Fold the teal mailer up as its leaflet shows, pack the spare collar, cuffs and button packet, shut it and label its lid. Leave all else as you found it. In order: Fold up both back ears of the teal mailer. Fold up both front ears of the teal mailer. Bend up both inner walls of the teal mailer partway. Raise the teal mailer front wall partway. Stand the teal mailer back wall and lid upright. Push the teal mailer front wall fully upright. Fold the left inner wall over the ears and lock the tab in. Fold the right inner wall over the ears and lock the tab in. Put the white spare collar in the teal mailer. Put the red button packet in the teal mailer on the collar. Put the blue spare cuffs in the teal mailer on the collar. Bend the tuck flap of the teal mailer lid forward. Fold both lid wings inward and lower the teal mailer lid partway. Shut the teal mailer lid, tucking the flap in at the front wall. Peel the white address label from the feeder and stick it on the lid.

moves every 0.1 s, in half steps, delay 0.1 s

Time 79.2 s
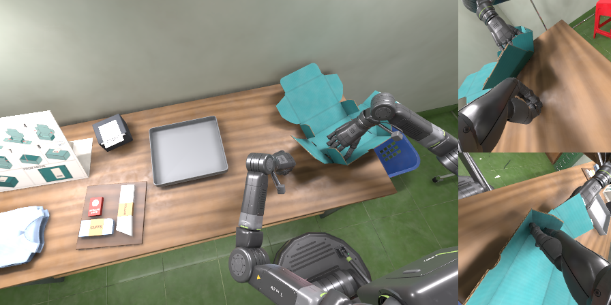C564 R611714360522596518416528454000t564596579i523580605m504584611r487579606l469569591e684679329 L549722335507600504412508454000t515459624i524450625m506450625r490459561l479459555e510694252

L499472498503500494500
L501474497503500494500
L501474497503500494500
L501476497503500494500m500501499
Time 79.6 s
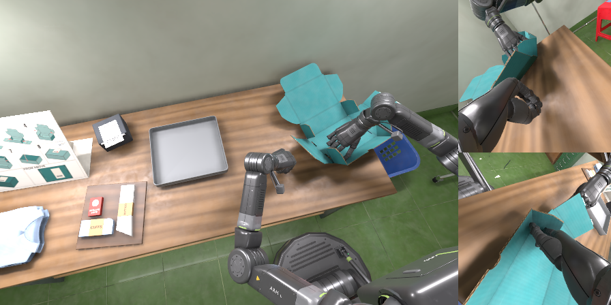C564 R611714360522596518416528454000t564596579i523580605m504584611r487579606l469569591e684679329 L549717335511599506412512454000t515459624i524450625m506450625r490459561l479459555e509694251

L499484498t500501500i500497500m501496500r500500501l501501501
Lt500510501i500488501m501488501r500501503l501501503
Lt500515501i501487500m500484500r500501505l500501504
Lt500514500i500484500m500485500l500501504
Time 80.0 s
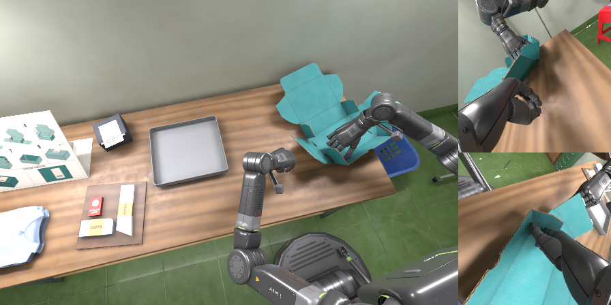C564 R611714360522596518416528454000t564596579i523580605m504584611r487579606l469569591e684679329 L549716335513599507412514454005t515463624i524444626m507443625r490460562l479460557e509693251

Li500491500l500500502
Lt500504500
hold
hold
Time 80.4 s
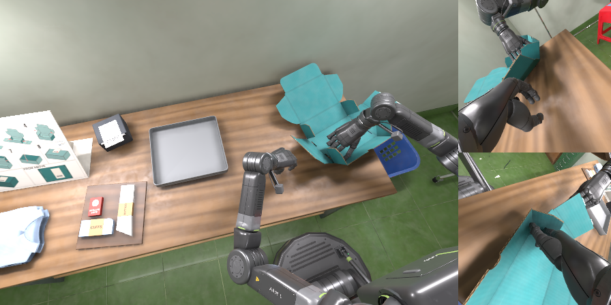C564 R611714360522596518416528454000t564596579i523580605m504584611r487579606l469569591e684679329 L548716335513599507412514454028t515475624i524432626m506431625r490460566l479461559e509693251

L502502499503500496500
L501508497506500490500
L501512497508500486500
L499510498508498489500
L502502499500500500500e496496500
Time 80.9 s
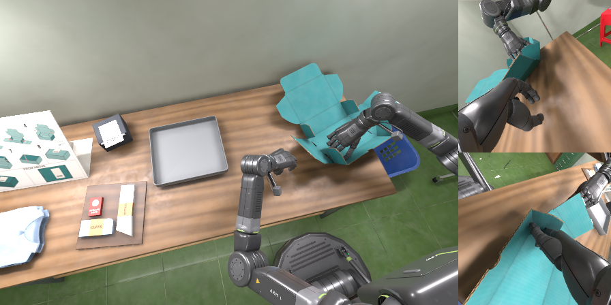C564 R611714360522596518416528454000t564596579i523580605m504584611r487579606l469569591e684679329 L549718335519598511413522455029t515475624i524432626m506431625r490460566l479461559e510696248

L503490501493500513500
L505482502489500522500
L505482502488500520500t500496500i500505499m500502500
L504488500494500510500t500494500i500507499m500504500
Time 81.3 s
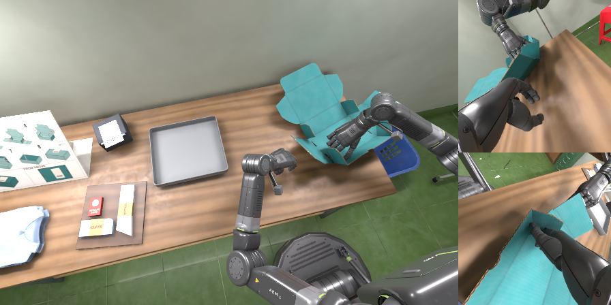C564 R611714360522596518416528454000t564596579i523580605m504584611r487579606l469569591e684679329 L549717335512599507412514454029t515475624i524432626m506431625r490460566l479461559e508693251

L501494497503500496500i500506500m500504500
Lt500495500i500504500m500504500
Lt500496500i500504500m500504500
L502498499501500497500t500496500i500505500m500504500
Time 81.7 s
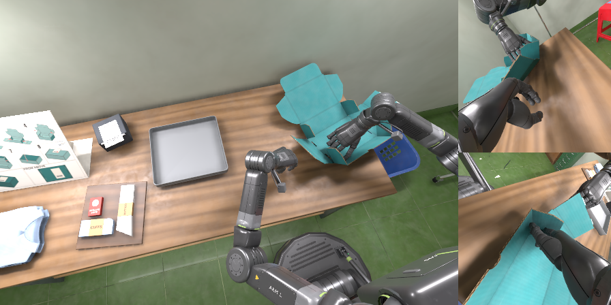C564 R611714360522596518416528454000t564596579i523580605m504584611r487579606l469569591e684679329 L549715335511599506412512454016t515469625i524439625m506436625r490460566l479461559e508692252

L502498499t500495500i500505500m500505500
Lt500495500i500505500m500505500
L499496498502500499500t500495500i500506500m500505500
Lt500495500i500505500m500505500
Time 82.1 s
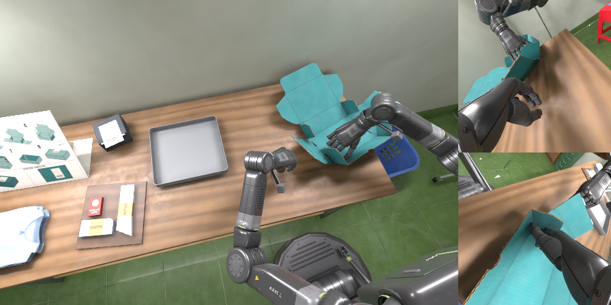C564 R611714360522596518416528454000t564596579i523580605m504584611r487579606l469569591e684679329 L549715335512599506412513454005t515463625i524445626m506442625r490460566l479461559e508693251

L499498498502500499500t500495500m500505500
Lt500496500m500505500
L499498498501500497500t500495498i499503499m500502499
Lt502482492i497509496m499507496r500499498l500500498
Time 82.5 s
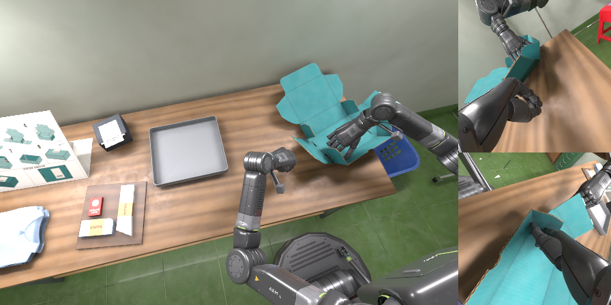C564 R611714360522596518416528454000t564596579i523580605m504584611r487579606l469569591e684679329 L549715335512599507412514454000t515459625i524449626m507448625r490460566l479461559e508693251

Lt504468483i495516492m498514491r500500497
L501498497502500499500t503475488i496513494m499510494l501499497
Lt502485494i498508497m499506497r500500497
L498498497503500496500t501495498i500503499m498501500r500500497l501499498
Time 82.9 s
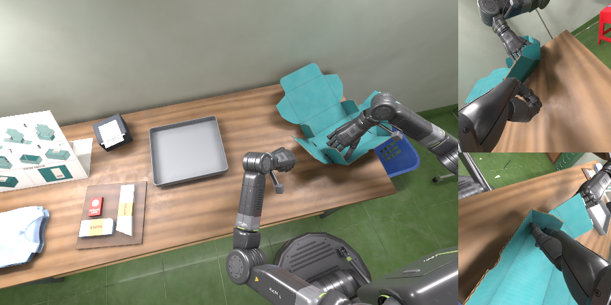C564 R611714360522596518416528454000t564596579i523580605m504584611r487579606l469569591e684679329 L549715335514599508413516454000t515454623i524450625m507449624r490460563l479460557e508693250

L498500497503500494500t500501500i500501500m499498501l500500498
L498500497504500491500r500500497l500500498
L498500497504500491500r500499498l500500498
L498498497504500491500t501499499l500500499
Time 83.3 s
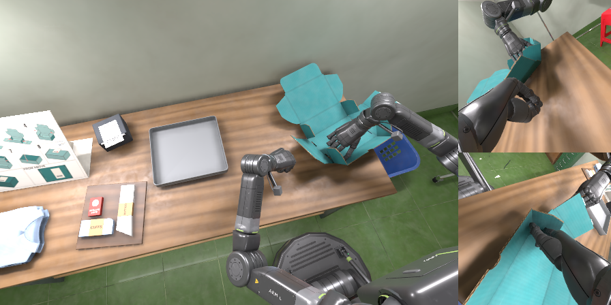C564 R611714360522596518416528454000t564596579i523580605m504584611r487579606l469569591e684679329 L549715335518598510413521454000t515456623i525449626m506447625r490460560l478460554e508694249

L498500497504500491500r500499500
L499498498506500490500r500499501l501500501
L497500499507500492500m500501500
L499500498505500493500r500500501
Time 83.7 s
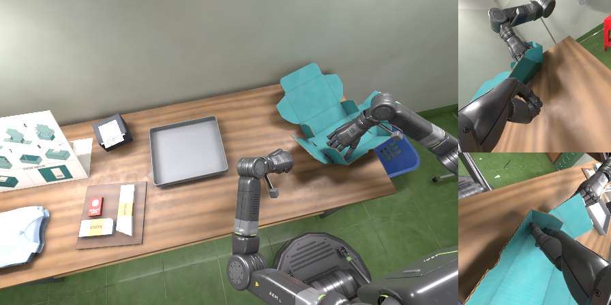C564 R611714360522596518416528454000t564596579i523580605m504584611r487579606l469569591e684679329 L548715335525596513415528455000t515457623i525449626m506447625r490459560l479460554e509696247

L498500497504500491500t501498500
L498498497504500491500
L498500497504500491500
L499500498504500491500
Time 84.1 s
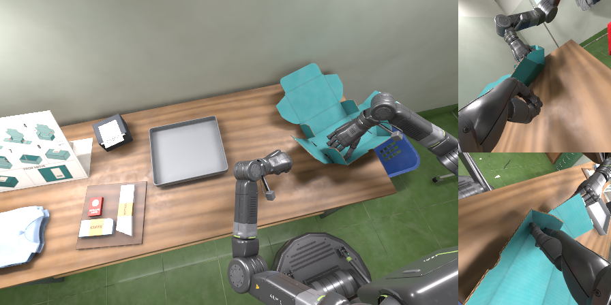C564 R611714360522596518416528454000t564596579i523580605m504584611r487579606l469569591e684679329 L548716335530594516417534456000t515457623i525449626m506448625r490459560l479460555e509697245

L499500498504500491500
L499498498504500495500i499502499
hold
hold
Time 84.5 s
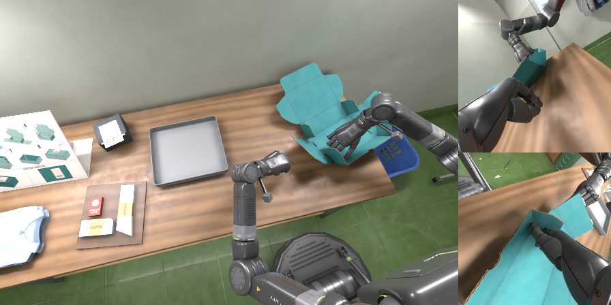C564 R611714360522596518416528454000t564596579i523580605m504584611r487579606l469569591e684679329 L548716335535592519419539457000t515457623i524450626m506448625r490459560l479460555e510699244

hold
L502502499494500510500
L504506500489500522500
L507506501486500528500
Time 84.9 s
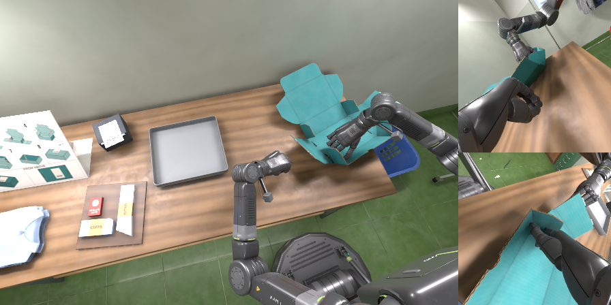C564 R611714360522596518416528454000t564596579i523580605m504584611r487579606l469569591e684679329 L548717335528595515416532456000t515457623i524449625m506448625r490459560l479460555e509697245

L505506502484500529500
L505506502484500529500
L505508502485500527500
L504510500492500518500
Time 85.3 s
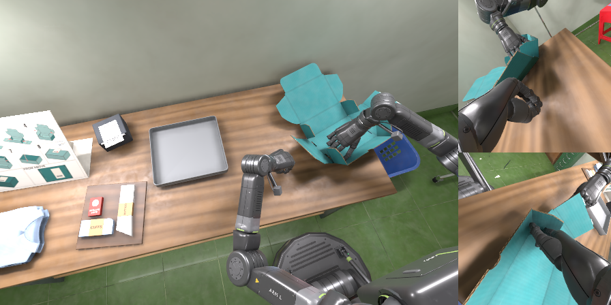C564 R611714360522596518416528454000t564596579i523580605m504584611r487579606l469569591e684679329 L548719335511599506412513454000t515457623i524449625m506448625r490459560l479460555e509694250

L502510499
L501506497
L501502497
hold
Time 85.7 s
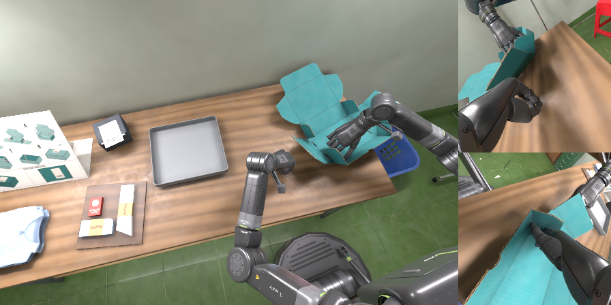C564 R611714360522596518416528454000t564596579i523580605m504584611r487579606l469569591e684679329 L548721335506600504412507454000t515457623i524449625m506448625r490459560l479460555e509693252

hold
L500502500
L499504498
L501504497
hold
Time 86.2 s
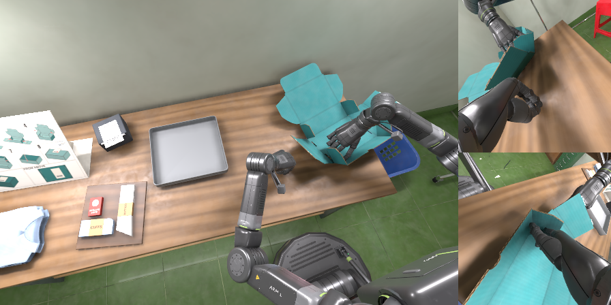C564 R611714360522596518416528454000t564596579i523580605m504584611r487579606l469569591e684679329 L548722335506600504412507454000t515457623i524449625m506448625r490459560l479460555e509693251

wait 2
L500502500
L500506500
hold
L501500497
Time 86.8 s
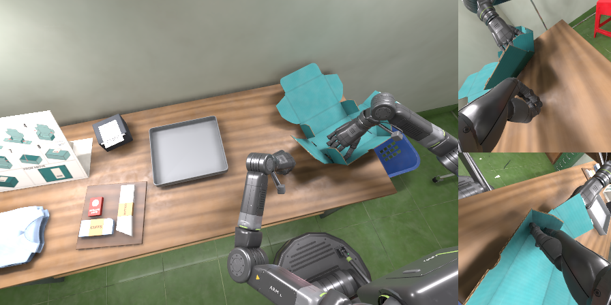C564 R611714360522596518416528454000t564596579i523580605m504584611r487579606l469569591e684679329 L548723335506600504412507454000t515457623i524449625m506448625r490459560l479460555e509694251

hold
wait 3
L501488497501500497500
L501480497502500495500
L499474498503500494500
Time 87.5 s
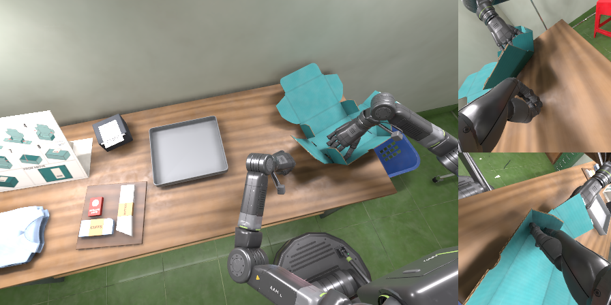C564 R611714360522596518416528454000t564596579i523580605m504584611r487579606l469569591e684679329 L548722335507600504412508454000t515457623i524449625m506448625r490459560l479460555e509693251

L500474500503500494500
L502472499503500494500
L502474499
L499482498503500496500t501503500i500497500m501497500r500500501l500500501
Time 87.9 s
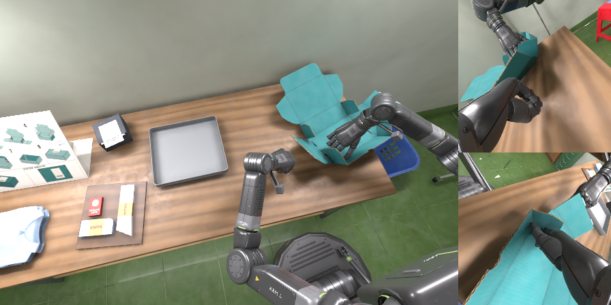C564 R611714360522596518416528454000t564596579i523580605m504584611r487579606l469569591e684679329 L549717335511599506412513454000t515457623i524449625m506448625r490459560l479460555e508693251

Lt501512501i501489501m501489501r500500502l500500502
L501498497t501518501i500484501m501485501
Li500485500m500487500r500500502l500500502
Lr500500502
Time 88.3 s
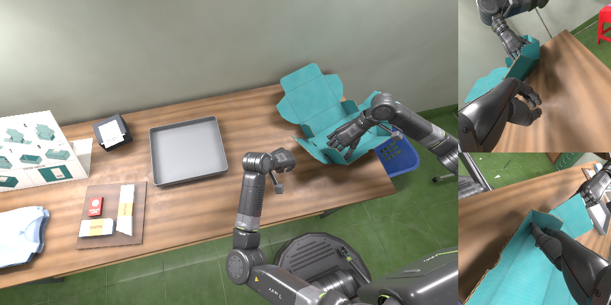C564 R611714360522596518416528454000t564596579i523580605m504584611r487579606l469569591e684679329 L548715335513599507412514454018t516469624i525438626m507436626r490459562l479460556e508693251

Lt499503500i499496499l500500502
Lr500500502
hold
L502502499503500496500l500501501
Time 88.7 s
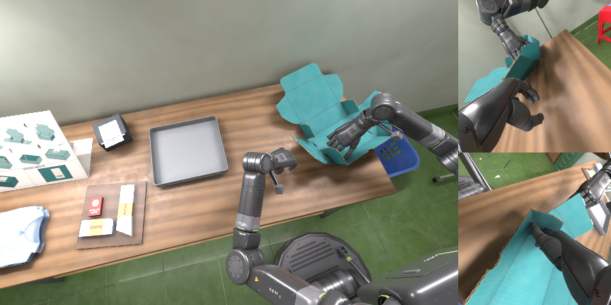C564 R611714360522596518416528454000t564596579i523580605m504584611r487579606l469569591e684679329 L548716335513599507412514454028t515475624i524431625m506432625r490459565l478460558e508693251

L502508499506500490500r500501501
L499514498507500487500
L499512498506500490500
L502500499500500500500
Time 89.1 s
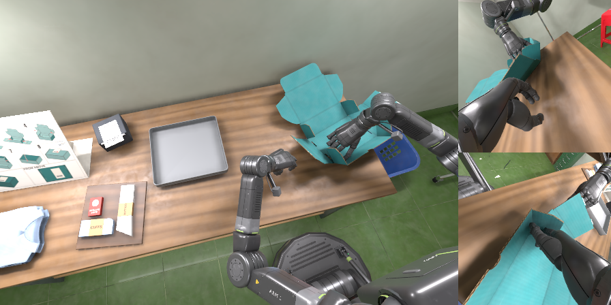C564 R611714360522596518416528454000t564596579i523580605m504584611r487579606l469569591e684679329 L549718335519598511414522455029t515475624i523431625m506431625r490460566l478461559e509695248

L504490500493500513500
L504482500489500522500
L504482500491500521500t500497500i500502500m500502500
L504486500496500509500t500495500i500504500m500505500
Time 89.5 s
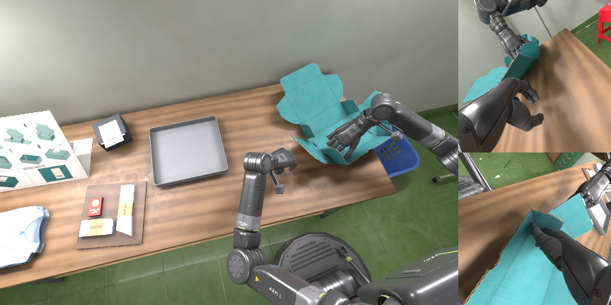C564 R611714360522596518416528454000t564596579i523580605m504584611r487579606l469569591e684679329 L549716335509599505412510454028t515474624i523432625m506432625r490460566l478461559e508692252

L502494499503500496500t500495500i500504500
Lt500495500i500504500m500505500
L498500497502500495500t500496500i500504500m500505500
L499498498501500497500t500496500i500504500m500505500
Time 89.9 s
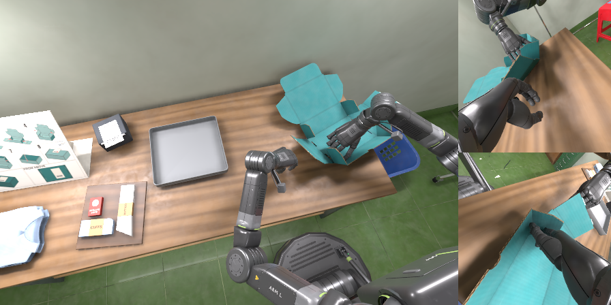C564 R611714360522596518416528454000t564596579i523580605m504584611r487579606l469569591e684679329 L549715335511599506412512454016t515468624i524437625m506438625r490460566l478461559e508692252

Lt500496500i500504500m500505500
L501496497502500499500t500496500i500505500m500505500
Lt500495500i500505500m500505500
Lt500495500i500505500m500505500
